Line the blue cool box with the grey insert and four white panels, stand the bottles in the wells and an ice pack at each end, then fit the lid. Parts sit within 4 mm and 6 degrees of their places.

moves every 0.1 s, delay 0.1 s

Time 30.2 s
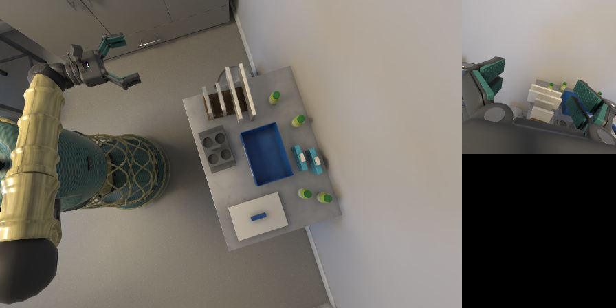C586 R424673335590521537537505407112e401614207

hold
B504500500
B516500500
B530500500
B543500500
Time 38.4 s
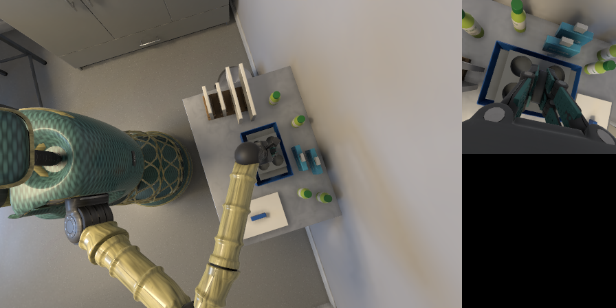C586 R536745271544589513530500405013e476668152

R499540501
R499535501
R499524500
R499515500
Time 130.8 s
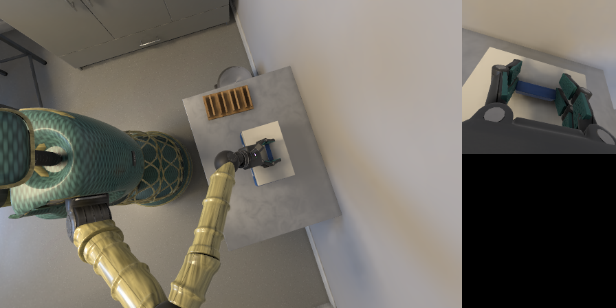C586 R537744272576561522528500404069e464641164

R500500500500500500500
hold
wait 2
R500500501500500500511
hold
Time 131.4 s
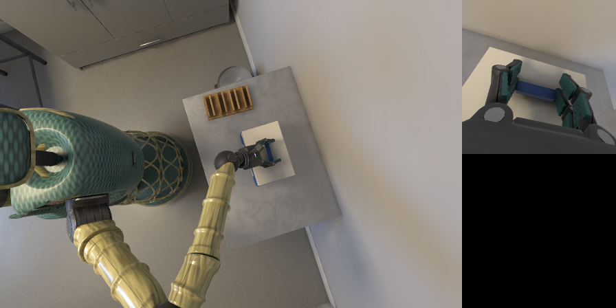C586 R537744272576561522528500404069e464641164

hold
R500500500
R500499500
R500491500500501500500
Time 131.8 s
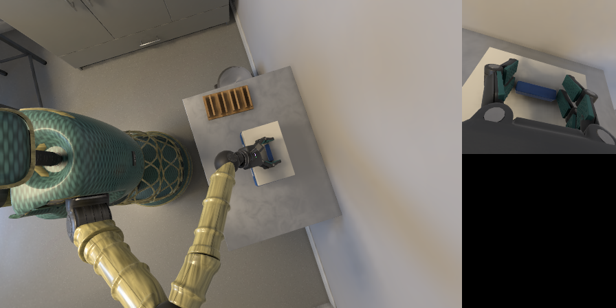C586 R537744272576561522528500404080e464641164

R500480501500501500532
R500464501
R499451500
R499449500500499500500
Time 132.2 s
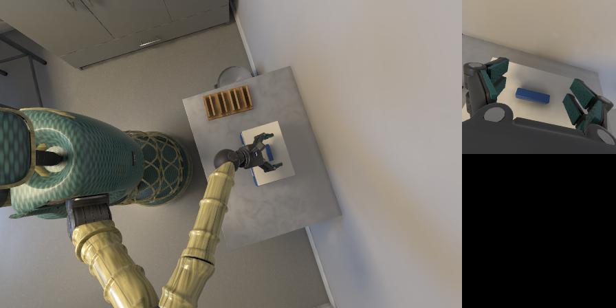C586 R537730272576561522528500404112e456633163

R499455500
R501467501
R501478501
R500489500
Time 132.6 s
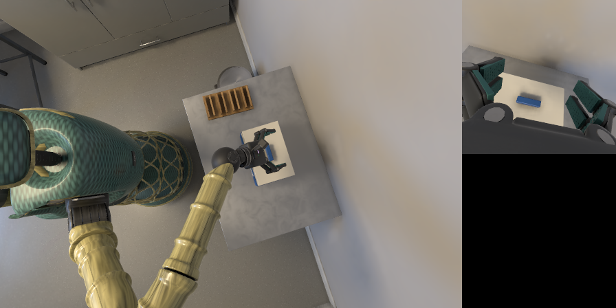C586 R537716272576561522529500404112e449627162

R500496500
hold
hold
hold
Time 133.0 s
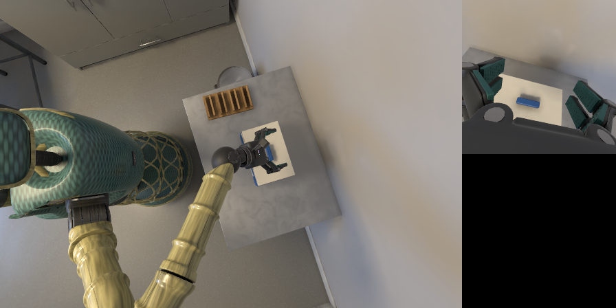C586 R537714272576561522529500404112e447626162

hold
hold
hold
hold
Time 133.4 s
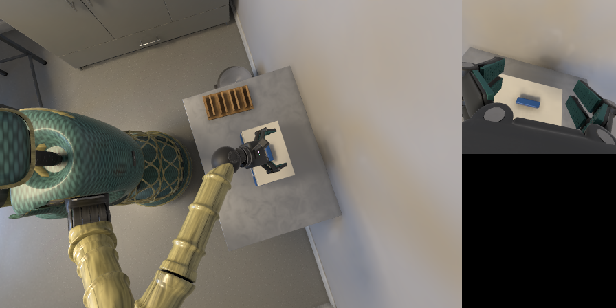C586 R537714272576561522528500404112e447626162

hold
hold
hold
hold
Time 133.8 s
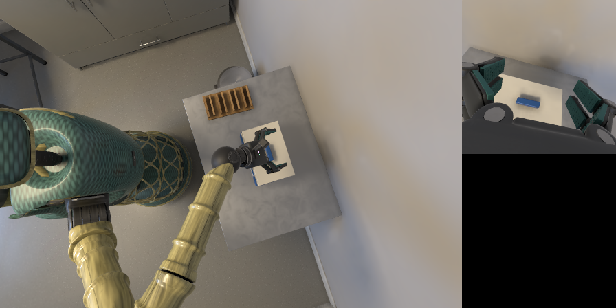C586 R537714272576561522528500404112e447626162

done
